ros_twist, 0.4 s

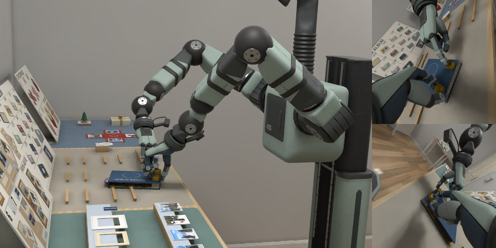R 486 -111 35, 1 11 -99, 0 99 11, 0, tips 27 65 79, 24 92 102, 5 33 54, -9 32 49. L 486 5 35, 5 -3 -100, -81 59 -6, 21, tips 16 -22 105, 19 -57 106, 5 -55 106, -9 -36 47. Base. Camera 728 1394 469, -22 -96 -19, -97 22 3

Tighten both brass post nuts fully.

right_twist: {linear: {x: 0.000, y: 0.000, z: 0.000}, angular: {x: 0.00, y: 0.00, z: 0.00}}
right_gripper: {position: 0.000}
right_thumb: {thumb_x: 0.000, thumb_y: 0.000, thumb_z: 0.000}
right_index: {index_x: 0.000, index_y: 0.000, index_z: 0.000}
right_middle: {middle_x: 0.000, middle_y: 0.000, middle_z: 0.000}
right_ring: {ring_x: 0.000, ring_y: 0.000, ring_z: 0.000}
left_twist: {linear: {x: 0.000, y: 0.000, z: 0.000}, angular: {x: 0.00, y: 0.00, z: 0.00}}
left_gripper: {position: 0.040}
left_thumb: {thumb_x: -0.005, thumb_y: 0.022, thumb_z: 0.000}
left_index: {index_x: 0.001, index_y: -0.026, index_z: -0.002}
left_middle: {middle_x: 0.002, middle_y: -0.033, middle_z: -0.001}
left_ring: {ring_x: 0.000, ring_y: 0.003, ring_z: 0.012}
cmd_vel: {linear: {x: 0.000, y: 0.000}, angular: {z: 0.000}}
